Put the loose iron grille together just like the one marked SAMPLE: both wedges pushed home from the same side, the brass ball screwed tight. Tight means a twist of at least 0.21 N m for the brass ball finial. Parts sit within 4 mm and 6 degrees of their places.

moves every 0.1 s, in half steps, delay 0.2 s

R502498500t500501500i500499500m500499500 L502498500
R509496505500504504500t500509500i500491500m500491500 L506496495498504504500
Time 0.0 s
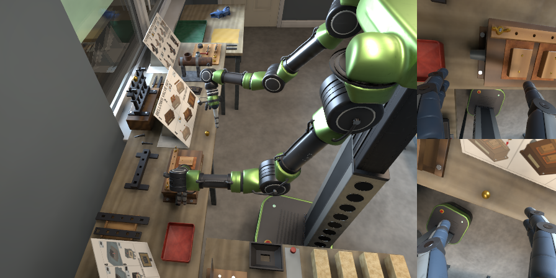C550 R489767514491600497467500594126t500425646i512574647m488574647e565693496 L457767404491599511513490599126t500575645i512426647m488426647e545702372

R522490516501512508500t500512500i500488500m500488500 L511490489495508511500
R546480535504528518500t500511500i500489500m500489500 L525480473491520525500
R573468556507544529500t500510499i500490499m500490499 L539468455483530542500
R596458572510558539500t500511500i500489500m500489500 L554456440476542555500
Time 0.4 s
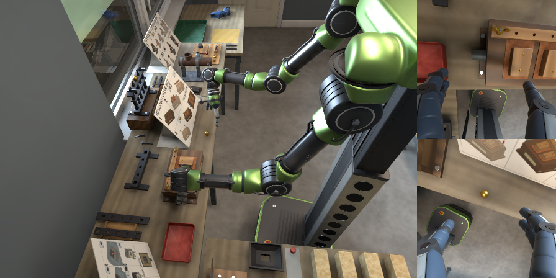C550 R491767516488599498471498596112t500435646i512564647m488564647e568694496 L457767403487599510516492598126t500575645i512426647m488426647e547702372

R613448580511566545500t500511500i500489500m500489500 L563448431471550562500
R618444584511570547500t500512500i500488500m500488500 L568442426467556562500
R618442584511572547500t500511500i500489500m500489500 L572438424462558558500
R616442582511572545500t500511500i500489500m500489500 L578432423455560551500
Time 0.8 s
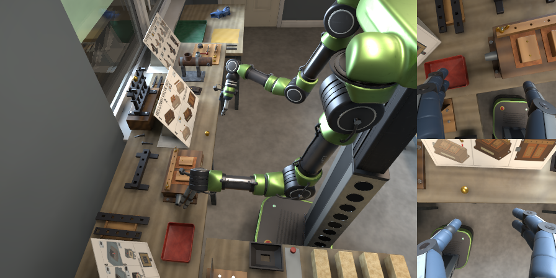C550 R507759529467594511507491599087t500447646i512551647m488551647e591705489 L466759393457590503540516590126t500575645i512426647m488426647e566707370

R615442580511572541500t500511500i500488500m500488500 L584428424446560542500
R617440578508572539500t500512500i500488500m500488500 L590424426439560533500
R619440577506572538500t500512500i500488500m500488500 L595422429434558525500
R621440577504572536500t500512500i500488500m500488500 L592424436435552517500
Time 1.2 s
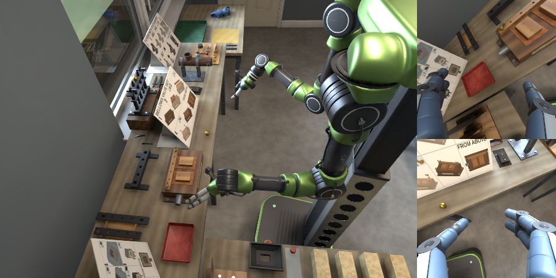C550 R527749544453582534550494586061t500460646i512538647m488538647e612708474 L479746379432574501558553562126t500575645i512426647m488426647e590707369

R619440577504570534500t500512500i500488500m500488500 L580434445441544513500
R595454560503556524500t500506499i500495499m500495499 L554454462458530507500
R554474534502534514500t500517494i500487496m500487496 L528478481
Rt500505498i500496499m500496499 L507494493
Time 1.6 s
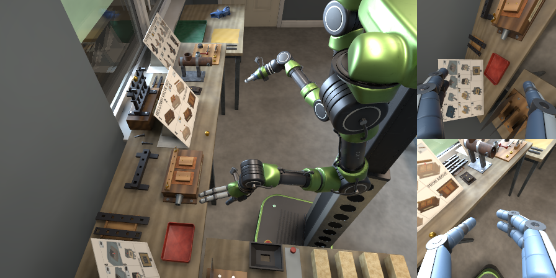C550 R547738558455571554581507558033t500475646i512524647m488524647e618706459 L495733368424565498564575518126t500575645i512426647m488426647e608703371

R502498504t500513495i500489497m500489497
Rt500494503i500503502m500503502
Rt500494503
R510496503500504502500i500505502m500505502
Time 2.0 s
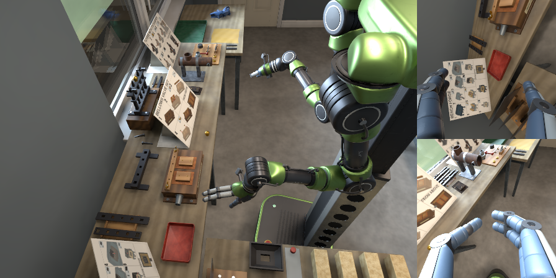C550 R552736561458569559586510549013t500486642i512516644m488516644e617706456 L497732367424565497564576511126t500575645i512426647m488426647e612702371

R521490510500510504500
R543478523499522510500
R567466539498536516500
R590456552496548521500
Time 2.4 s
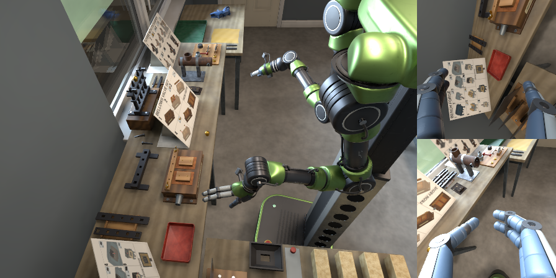C550 R554735563460569560588511546025t500478645i512520646m488520646e617706455 L497732367424565497564576511126t500575645i512426647m488426647e611702371

R605450561497556525500
R614446564495560527500
R616446566495562529500
R618446566497562528500
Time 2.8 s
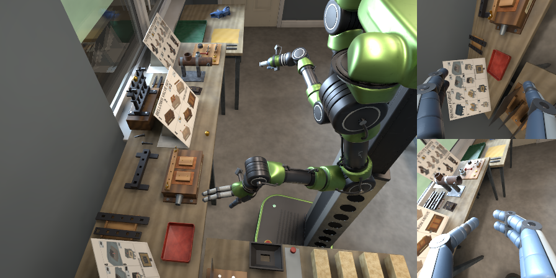C550 R569727572469566569595524519025t500478645i512520646m488520646e614705453 L497732367424565497564576511126t500575645i512426647m488426647e611702371

R620446565497560528500
R620446563497560528500
R622448563497560528500
R622452563499558528500
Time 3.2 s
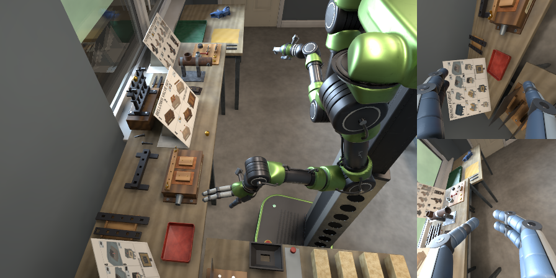C550 R590718584484564575590541484025t500478645i512520646m488520646e610706454 L497732367424565497564576511126t500575645i512426647m488426647e611702371

R624452563501558528500
R623454559501556528500
R621456555501552528500
R610460550503548526500
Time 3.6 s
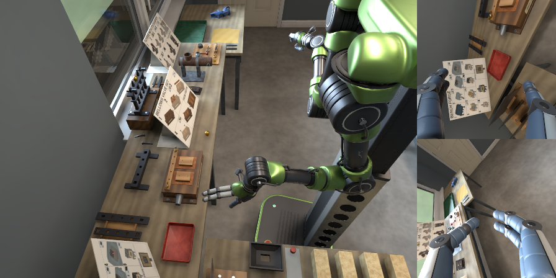C550 R612709595500564577570555455025t500478645i512520646m488520646e609707462 L497732367424565497564576511126t500575645i512426647m488426647e611702371

R597464544502542522500
R574474532504532516500
R549482521503520510500
R527490511501512506500
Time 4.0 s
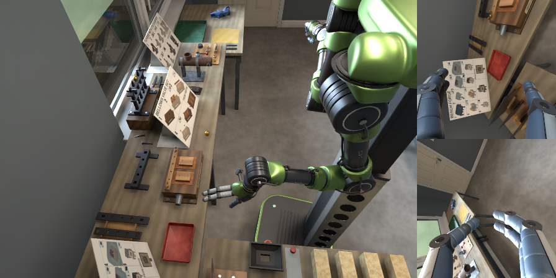C550 R631702604511564576546565439025t500478645i512520646m488520646e610708472 L497732367424565497564576511126t500575645i512426647m488426647e611702371

hold
hold
hold
R500498498
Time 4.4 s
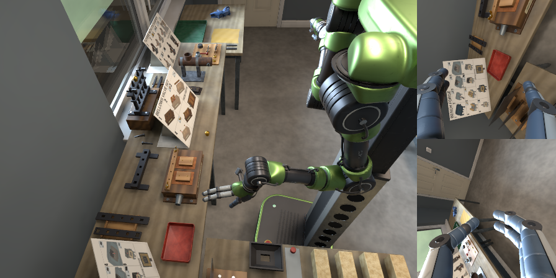C550 R636701607514564575539567436025t500478645i512520646m488520646e612708476 L497732367424565497564576511126t500575645i512426647m488426647e611702371

hold
hold
R500498496
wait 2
R502498498
hold
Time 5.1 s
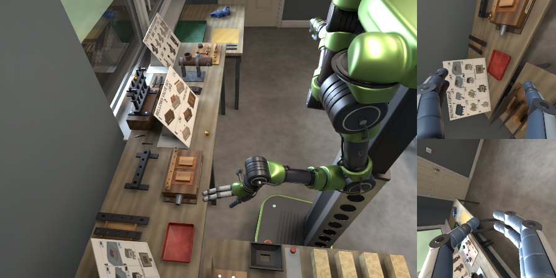C550 R636701606514564575539567436025t500478645i512520646m488520646e611708476 L497732367424565497564576511126t500575645i512426647m488426647e611702371

hold
B500499501
B501496505
B501491514
B502484523
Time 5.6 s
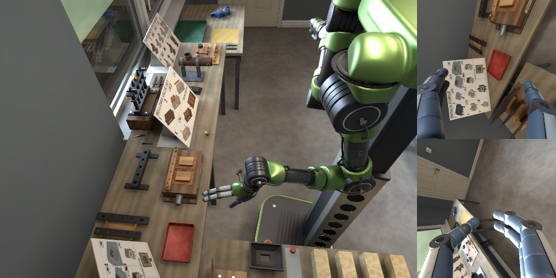C550 R636701607514564576539567436025t500478645i512520646m488520646e611708476 L497732367424565497564576511126t500575645i512426647m488426647e612702371

B504477532
B506471541
L501498506498500500500 B506466549
B507460556
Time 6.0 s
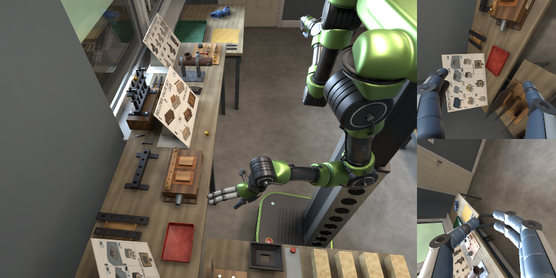C550 R622700615508564577544567440025t500478645i512520646m488520646e608708482 L502732365425565491563576516126t500575645i512426647m488426647e615702378

B509456563
B510453568
B510450573
B511447576
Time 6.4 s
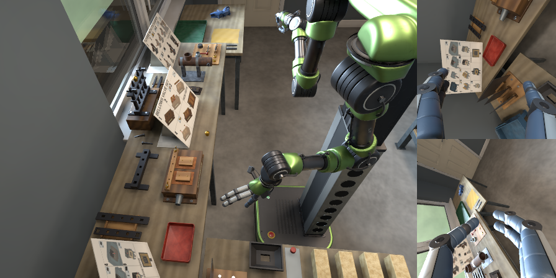C550 R588701632494564577554567448025t500478645i512520646m488520646e599708498 L515732365427565477559576527126t500575645i512426647m488426647e623702395

B512445579
B512444581
B512443581
B512444580
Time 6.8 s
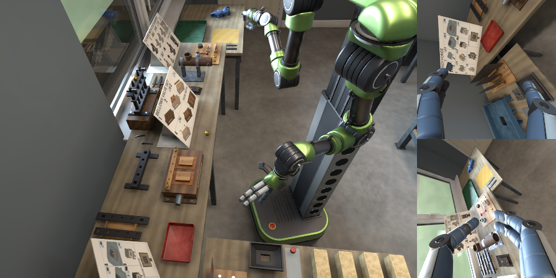C550 R539701644476564573564567462025t500478645i512520646m488520646e582708515 L530732367435565461551576540126t500575645i512426647m488426647e629702421

B512446579
B511448576
B510450571
B509453566
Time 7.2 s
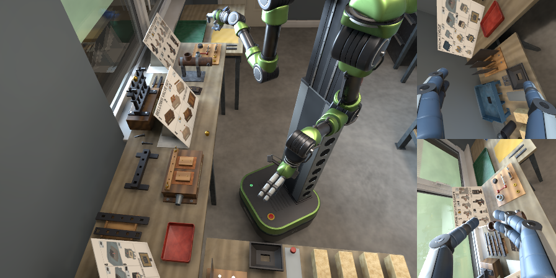C550 R487701644460564565572567479025t500478645i512520646m488520646e559708530 L545731373446565446540576551126t500575645i512426647m488426647e628702450

B508458561
B507463554
B506468547
B505473539
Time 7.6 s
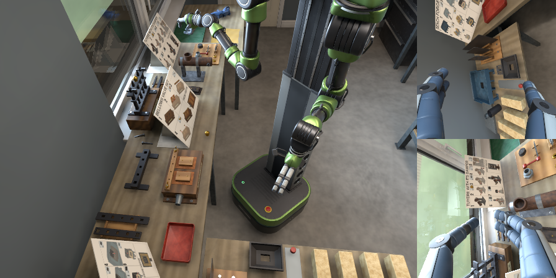C550 R446701635448564556574567493025t500478645i512520646m488520646e539708537 L556732381458565437530576558126t500575645i512426647m488426647e622702473

B504479530
B502485520
B501492511
L504500500
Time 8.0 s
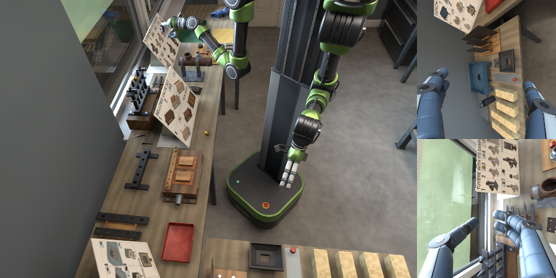C550 R424701626442564550575567501025t500478645i512520646m488520646e526708539 L561732385465565433523576561126t500575645i512426647m488426647e616702486

hold
hold
hold
hold
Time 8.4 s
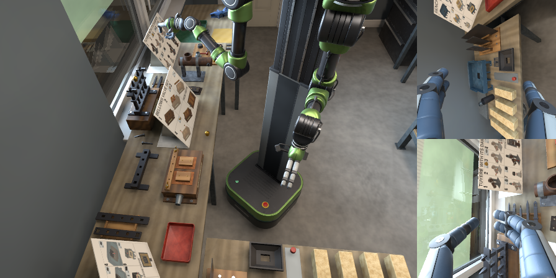C550 R423701625441564549574567502025t500478645i512520646m488520646e524708539 L562732386466565432522576561126t500575645i512426647m488426647e615702488

hold
hold
R502500500 L502502500
R504500498
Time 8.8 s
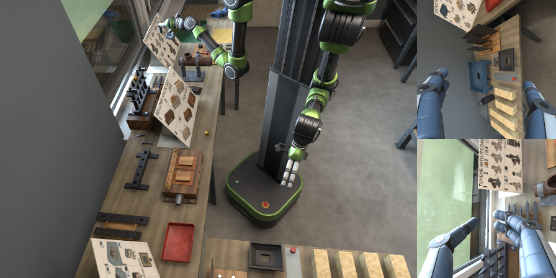C550 R422701625441564549575567502025t500478645i512520646m488520646e524708539 L562732386466565432523576561126t500575645i512426647m488426647e616702488

hold
hold
hold
L492492481496500502500
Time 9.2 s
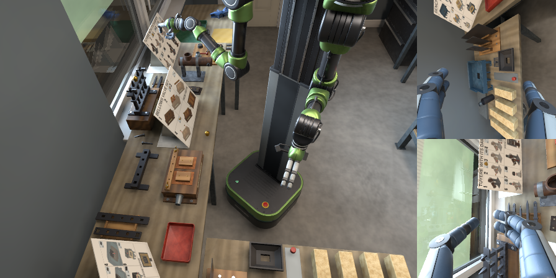C550 R423701625441564549574567502025t500478645i512520646m488520646e524708539 L562732386466565432522576561126t500575645i512426647m488426647e616702488

L481482458494500503500
L466468425489500505500
L458462408487498507500
L460464414487498507500
L471472435491500507500
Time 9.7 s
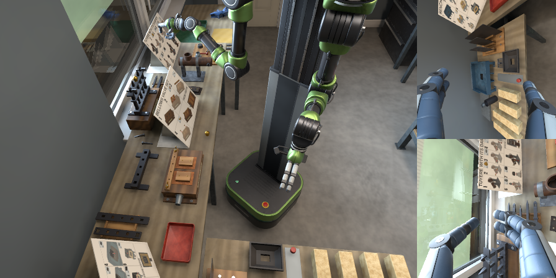C550 R423701625441564549574567502025t500478645i512520646m488520646e524708539 L559729380465562430521578558126t500575645i512426647m488426647e613704482

L484482464
hold
hold
hold
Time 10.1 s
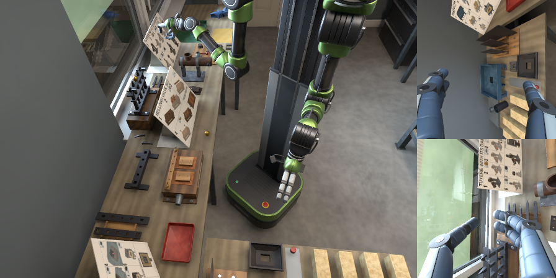C550 R422701624441564549575567502025t500478645i512520646m488520646e524708539 L553724367463556426518582554126t500575645i512426647m488426647e607707471

hold
hold
hold
L504500500
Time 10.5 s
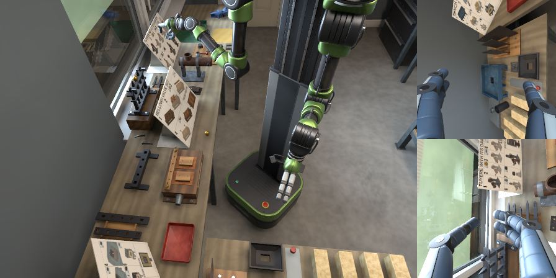C550 R423701625441564549574567502025t500478645i512520646m488520646e524708539 L553724366462556426518583553126t500575645i512426647m488426647e607707471

hold
hold
hold
L502500500
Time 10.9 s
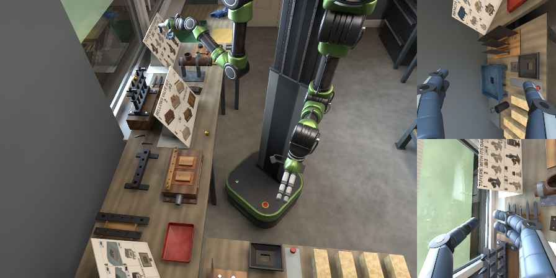C550 R423701625441564549575567502025t500478645i512520646m488520646e524708539 L553724366462556426518583553126t500575645i512426647m488426647e607707471

R502504500e498508502 L502506500e500508500
R502514500e498518502 L502514500e500518500
R502526502e498528502 L502526500e500528500
R502536502e500538500 L502536500e500538500
R502548502e500546500 L502548500e502544502
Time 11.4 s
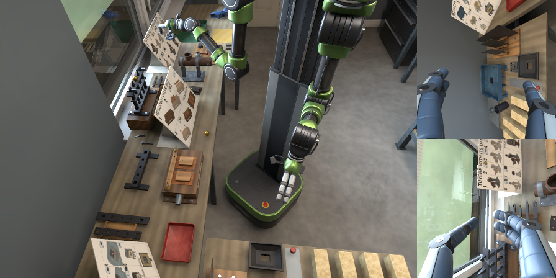C550 R423703625441564549575567502025t500478645i512520646m488520646e524709539 L553725366462556426518583553126t500575645i512426647m488426647e607708471

R502558500e502550498 L502560500e502550504
R502558500e502552498 L502560500e502550504
R502554500e502550498 L502554500e502550502
R502550500e500550500 L502548500e500550502
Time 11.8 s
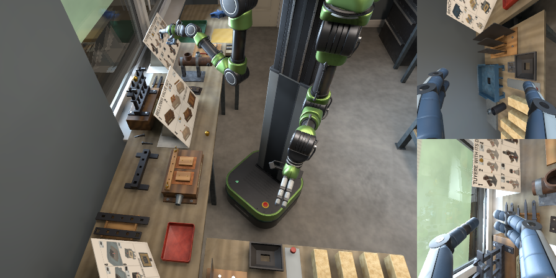C550 R423712625441564549575567502025t500478645i512520646m488520646e524716539 L553734366462556426518583554126t500575645i512426647m488426647e607715471

R502550500e500550500 L502548500e500550500
R502552500e500550500 L502550500e500550502
R502548500e500550500 L502550500e500550500
R502550500e500550500 L502550500e502550502
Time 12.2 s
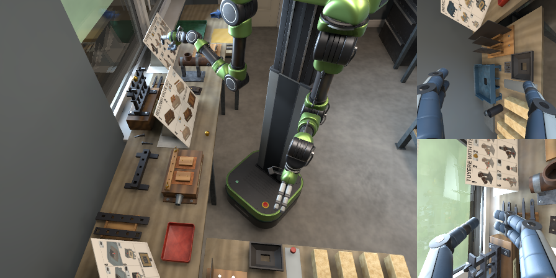C550 R423721625441564549575567502025t500478645i512520646m488520646e524725539 L553744366462556426518583553126t500575645i512426647m488426647e607724472

R502548500e500550500 L502548502e500550500
R502546500e500550500 L502546502e500550500
R502546500e500550500 L502548500e500550500
R502546500e498550500 L502548500e500550500
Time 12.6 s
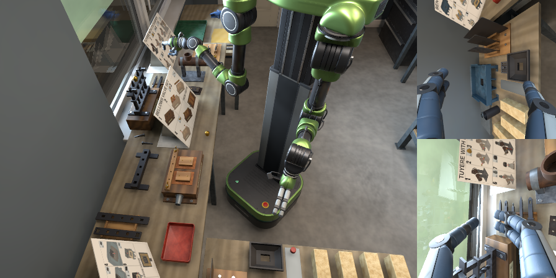C550 R423730625441564549575567502025t500478645i512520646m488520646e524734539 L553753366462556426518583553126t500575645i512426647m488426647e607733472

R502548500e500550500 L500550500e500550500
R502548500e500550500 L500548500e500550500
R502548502e500550500 L502548500e500550500
R502550502e500550500 L502550500e500550500
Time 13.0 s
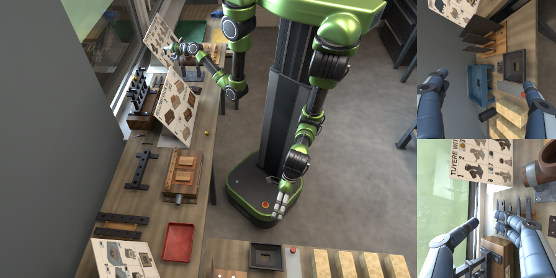C550 R423739625441564549574567502025t500478645i512520646m488520646e524743539 L553761366462556426518583553126t500575645i512426647m488426647e607742472

R502550502e500550500 L502550500e500550500
R502550500e500550500 L502550500e500550500
R502548500e500550500 L502550500e500550500
R502546500e500550500 L502548500e500550500
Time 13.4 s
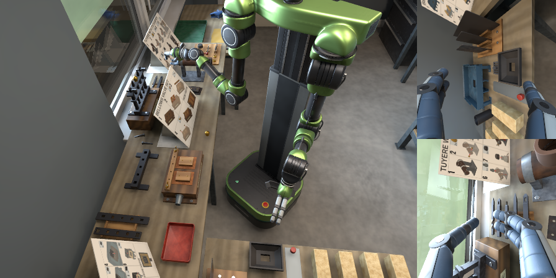C550 R423748625441564549574567502025t500478645i512520646m488520646e524752539 L553770366462556426518583553126t500575645i512426647m488426647e607751472

R502540500e498550502 L502540502e500550498
R502530500e496546504 L502530502e500546496
R500518500e496530504 L500518500e500530496
L500508500
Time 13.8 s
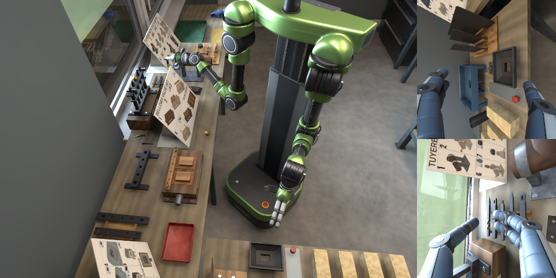C550 R423756625441564549574567502025t500478645i512520646m488520646e524761539 L553778366462556426518583553126t500575645i512426647m488426647e607759471

hold
hold
R504506502493498495500
R502514504485496488500
R501528508471492475500
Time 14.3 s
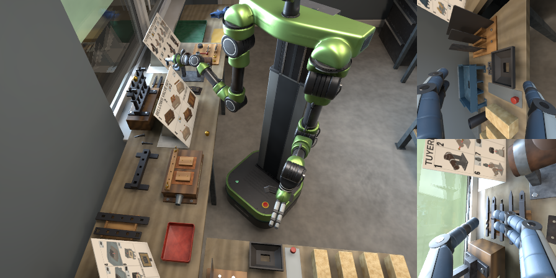C550 R422757625441564549574567502025t500478645i512520646m488520646e524764539 L553780366462556426518583553126t500575645i512426647m488426647e607763471

R501542510458490462500
R501550510444488450500
R503554510437488443500
R503552508433488439500
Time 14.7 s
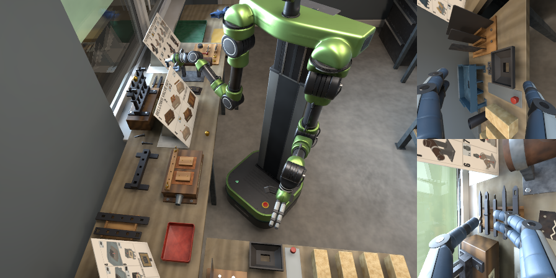C550 R422762625449578536583556497025t500478645i512520646m488520646e518764546 L553780366462556426518583553126t500575645i512426647m488426647e607763471

R505548508435488439500
R505540506440488444500
R504532504448490451500
R504520502464494466500
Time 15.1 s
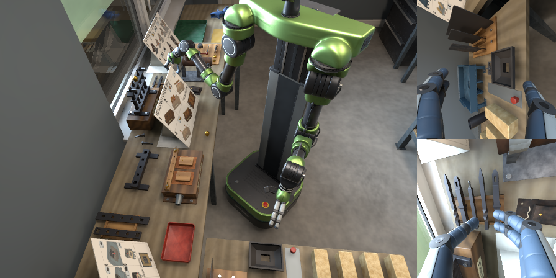C550 R423773626479598499597520488025t500478645i512520646m488520646e502758565 L553780366462556426518583553126t500575645i512426647m488426647e607763471

R502510500477496478500
hold
hold
hold
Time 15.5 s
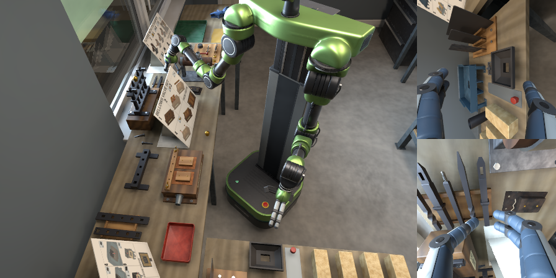C550 R424777626504596474599494491025t500478645i512520646m488520646e492750577 L553780367462556426518583553126t500575645i512426647m488426647e607763471

R502500500500500500500
hold
hold
hold
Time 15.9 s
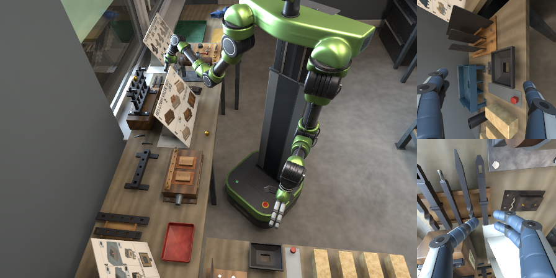C550 R424778626505596472599492492025t500478645i512520646m488520646e492749578 L553780366462556426518583553126t500575645i512426647m488426647e607763471

R504506500
R504516500
R502534500
R500550500
R500562500
